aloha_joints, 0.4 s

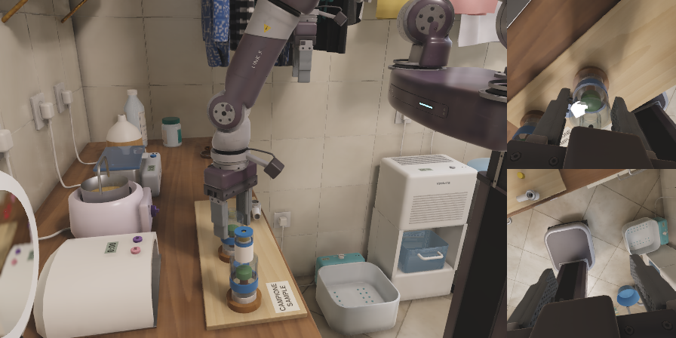R joints 11 2 17 126 0 34 -11, 329 -242 1120, 0 0 -100, 0 -100 0, 94. L joints -13 55 27 71 1 28 -28, 496 84 879, -1 0 -100, -65 -76 1, 54. Torso joints 827. Camera 475 720 1236, -3 -93 -36, -100 3 1
[-0.232, 0.967, 0.463, 1.233, 0.014, 0.486, -0.489, 0.58, 0.192, 0.034, 0.297, 2.207, -0.003, 0.601, -0.189, 1.00, 0.827]

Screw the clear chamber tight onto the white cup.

[-0.231, 0.959, 0.468, 1.243, 0.017, 0.466, 0.348, 0.58, 0.192, 0.035, 0.297, 2.206, -0.003, 0.601, -0.189, 1.00, 0.827]
